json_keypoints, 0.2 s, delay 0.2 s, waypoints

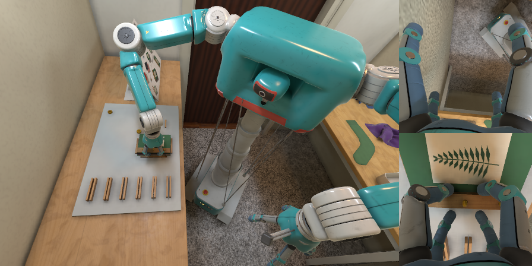R 376 -330 48, -1 -3 -100, 17 98 -3, 46, tips 0 -30 123, 29 0 123, 0 30 123, -29 0 123. L 518 179 298, 0 0 -100, 0 -100 0, 126, tips 0 73 123, 73 0 123, 0 -73 123, -73 0 123. Base. Camera 714 -18 793, -57 -20 -79, -48 87 13
{"right": {"points": [377.1, -326.8, 167.7, 370.3, -362.8, 48.8, 381.6, -297.7, 46.8], "thumb": [0.0, -29.6, 122.9], "index": [29.5, 0.0, 123.2], "middle": [0.0, 29.8, 123.0], "ring": [-29.3, 0.0, 123.0]}, "left": {"points": [518.5, 179.5, 418.1, 518.3, 106.4, 298.1, 518.1, 252.5, 298.1], "thumb": [0.0, 72.7, 123.1], "index": [72.8, 0.0, 123.1], "middle": [0.0, -72.8, 123.1], "ring": [-72.8, 0.0, 123.1]}, "base": [0.0, 0.0, 0.000]}

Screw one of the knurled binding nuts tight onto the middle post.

{"right": {"points": [376.8, -328.1, 179.2, 370.2, -363.4, 60.3, 381.3, -299.7, 58.3], "thumb": [0.0, -28.1, 122.8], "index": [27.6, 0.0, 123.2], "middle": [0.0, 27.5, 123.0], "ring": [-27.4, 0.0, 122.9]}, "left": {"points": [518.0, 178.6, 418.5, 518.0, 105.5, 298.5, 517.8, 251.6, 298.5]}, "base": [0.1, 0.0, 0.000]}
